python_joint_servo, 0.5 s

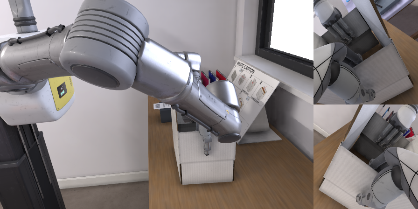R joints 90 64 -120 93 -22 36 88, 589 -200 944, 0 0 -100, 3 100 0, 27, tips 15 29 135, 25 72 136, 7 72 135, -11 73 131. L joints 60 42 -57 105 88 -64 -25, 597 30 943, 0 0 -100, 4 100 0, 28, tips 15 -28 134, 25 -73 135, 6 -73 135, -11 -74 132. Torso joints 750. Base. Camera 429 -822 1365, 3 92 -38, 99 -7 -9
right.servo_j([1.579, 1.124, -2.099, 1.626, -0.389, 0.622, 1.530])
right.gripper.move(0.027)
right.move_thumb(0.015, 0.029, 0.135)
right.move_index(0.025, 0.072, 0.136)
right.move_middle(0.007, 0.072, 0.135)
right.move_ring(-0.011, 0.073, 0.131)
left.servo_j([1.044, 0.728, -0.996, 1.835, 1.534, -1.114, -0.441])
left.gripper.move(0.028)
left.move_thumb(0.015, -0.028, 0.134)
left.move_index(0.025, -0.073, 0.135)
left.move_middle(0.006, -0.073, 0.135)
left.move_ring(-0.011, -0.074, 0.132)
torso.move(0.750)
base.move(0.000, 0.000, 0.000)

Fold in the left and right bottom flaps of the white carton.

right.servo_j([1.595, 1.113, -2.102, 1.631, -0.390, 0.617, 1.550])
right.gripper.move(0.070)
right.move_thumb(0.012, 0.009, 0.134)
right.move_index(0.025, 0.099, 0.133)
right.move_middle(0.007, 0.098, 0.134)
right.move_ring(-0.012, 0.093, 0.131)
left.servo_j([1.057, 0.715, -0.997, 1.834, 1.529, -1.119, -0.423])
left.gripper.move(0.071)
left.move_thumb(0.011, -0.008, 0.134)
left.move_index(0.025, -0.094, 0.135)
left.move_middle(0.007, -0.101, 0.133)
left.move_ring(-0.011, -0.095, 0.131)
